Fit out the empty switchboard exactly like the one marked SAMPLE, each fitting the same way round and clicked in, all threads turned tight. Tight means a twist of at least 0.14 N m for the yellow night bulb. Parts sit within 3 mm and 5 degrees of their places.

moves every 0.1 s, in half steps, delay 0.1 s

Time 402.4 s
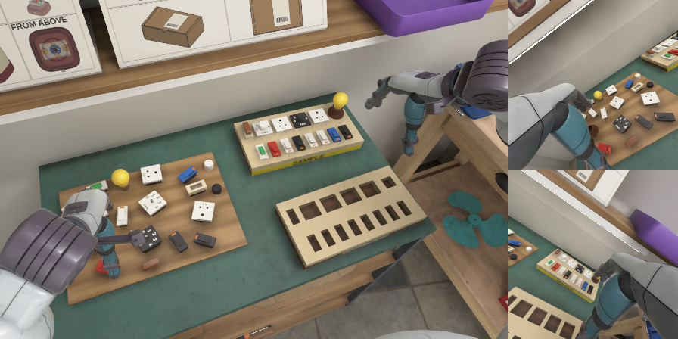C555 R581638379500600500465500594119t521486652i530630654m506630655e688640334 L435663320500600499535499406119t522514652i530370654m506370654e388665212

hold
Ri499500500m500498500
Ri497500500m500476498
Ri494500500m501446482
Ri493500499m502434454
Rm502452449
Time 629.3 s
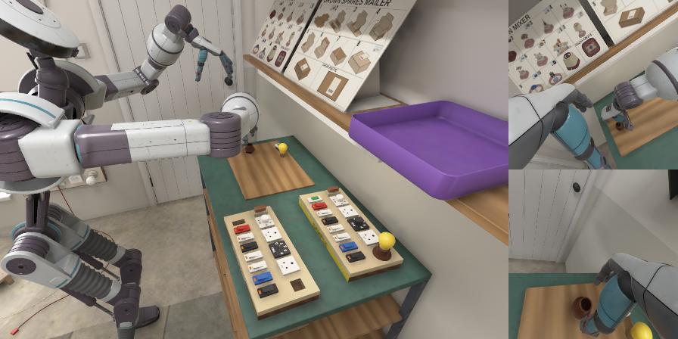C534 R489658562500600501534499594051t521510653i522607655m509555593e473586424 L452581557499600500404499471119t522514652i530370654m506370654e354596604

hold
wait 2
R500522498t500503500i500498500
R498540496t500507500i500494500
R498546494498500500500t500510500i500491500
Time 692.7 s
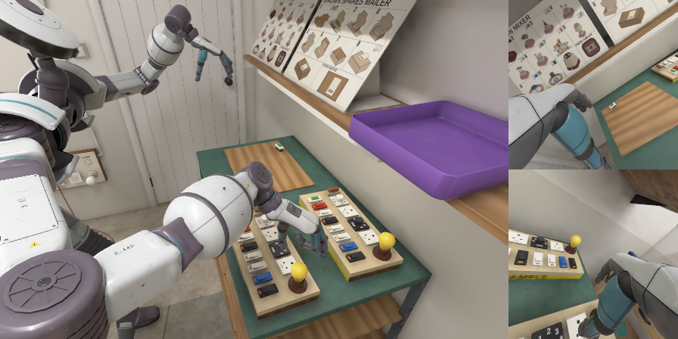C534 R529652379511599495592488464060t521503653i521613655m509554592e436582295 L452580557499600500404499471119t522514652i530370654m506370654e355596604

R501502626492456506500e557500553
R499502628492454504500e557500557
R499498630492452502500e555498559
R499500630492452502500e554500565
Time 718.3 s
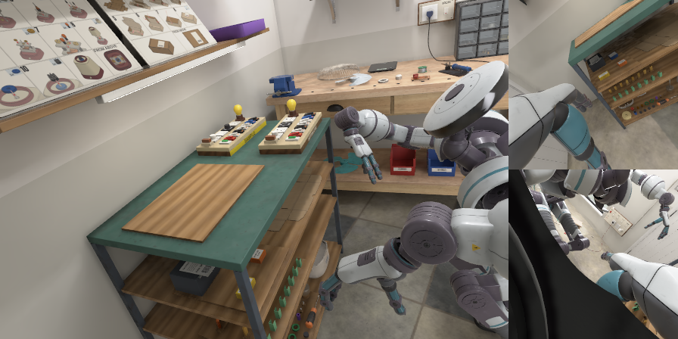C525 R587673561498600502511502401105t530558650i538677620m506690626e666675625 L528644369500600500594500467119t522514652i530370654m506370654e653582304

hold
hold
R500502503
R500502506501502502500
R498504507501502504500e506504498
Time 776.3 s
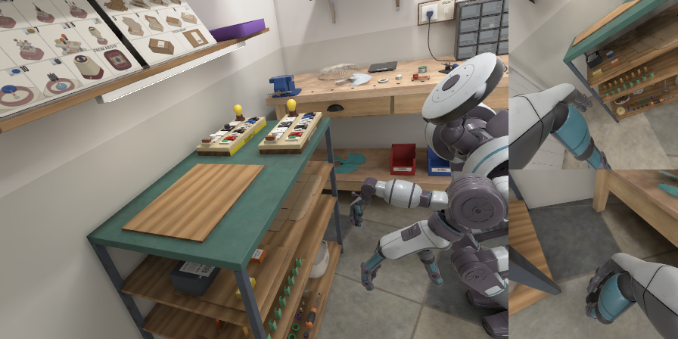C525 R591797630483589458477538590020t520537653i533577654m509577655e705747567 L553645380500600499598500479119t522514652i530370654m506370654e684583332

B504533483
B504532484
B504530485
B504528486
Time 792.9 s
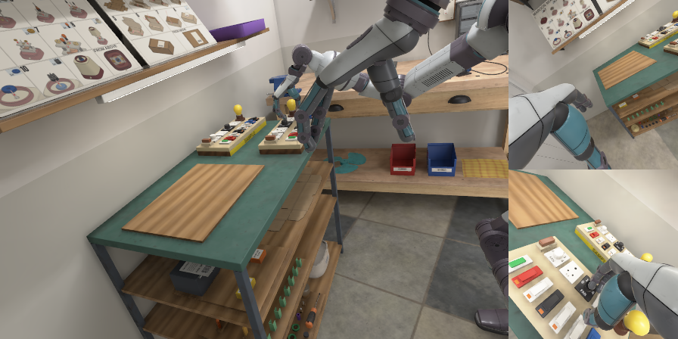C525 R518601593514599498402514514044t521525653i533588654m509591654e633600585 L530545366500600500595500467119t522514652i530370654m506370654e646496290

hold
R501526502t500498500i502513502m500502500
R501518502t500495500i502518502m500506500
R500508500t500491500i502523501m500509500
R502498499t500489500i501528500m500510500
R503484497500500497500t500489500i501531498m500510500
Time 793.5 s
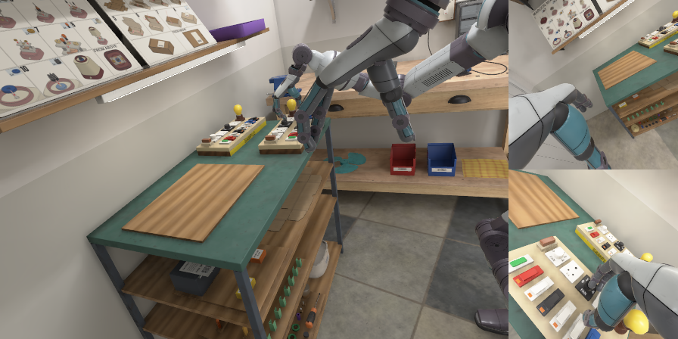C525 R519600593515599498402515514053t521521653i534592655m509596654e633600585 L530545366500600500595500467119t522514652i530370654m506370654e646497290

R518460490501500502500t500489500i500526496m500511500
R538432483502500509500t500489500i499506499m500511500
R560414474502500514500i499493501
R572410470500500516500i499488502
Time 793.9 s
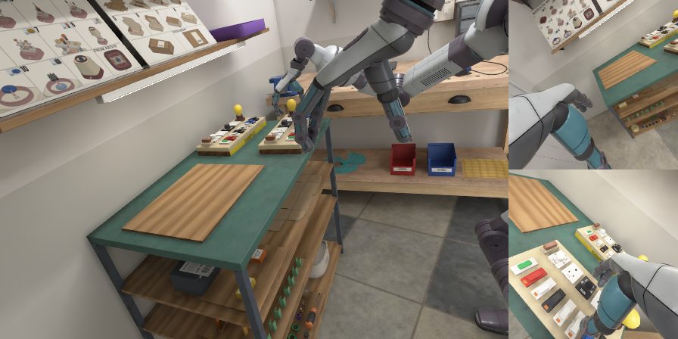C525 R523592592512599499402512514091t521507653i534626652m510610654e634599587 L529545366500600500595500467119t522514652i530370654m506370654e646497290

R563414475502500514500e535488531
R548424479501500510500e531468542
R526444488500500506500e524458543
R512464495e517460535
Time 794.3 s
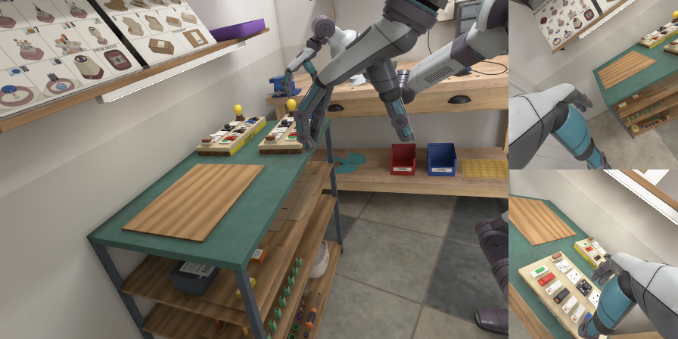C525 R536574586501600501401501514091t521503653i533614654m510613654e642597594 L529545366500600500595500467119t522514652i530370654m506370654e646497290

Re510474521
hold
hold
hold
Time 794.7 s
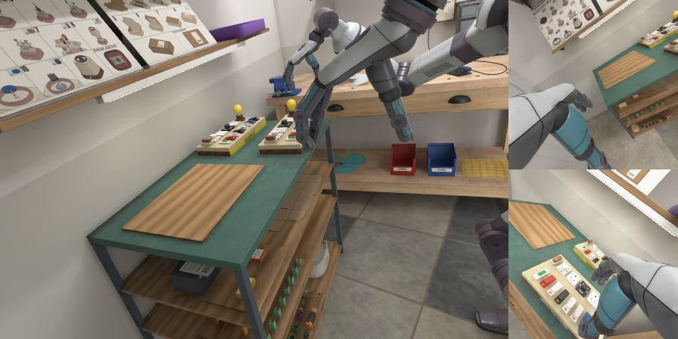C525 R537569585500600500401500514091t521503653i533614654m510613654e644591599 L529545366500600500595500467119t522514652i530370654m506370654e646496290

hold
hold
hold
hold
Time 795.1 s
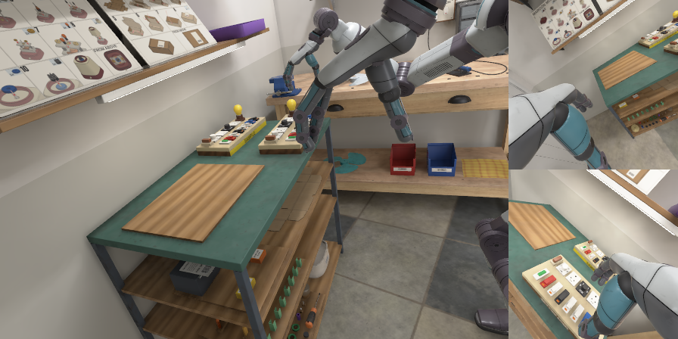C525 R537569585500600500401500514091t521503653i533614654m510613654e644591598 L529545366500600500595500467119t522514652i530370654m506370654e646497290

hold
hold
hold
hold
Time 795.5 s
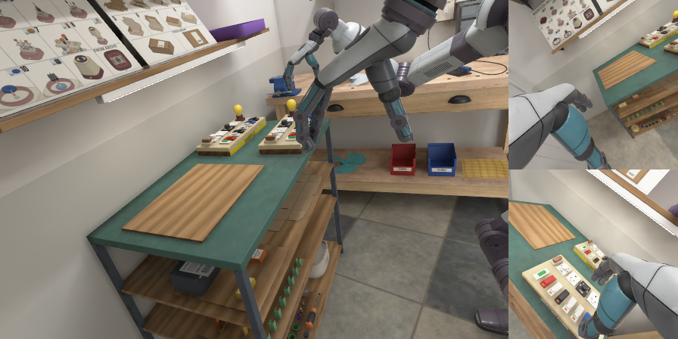C525 R537569585500600500401500514091t521503653i533614654m510613654e644591598 L529545366500600500595500467119t522514652i530370654m506370654e646497290

done
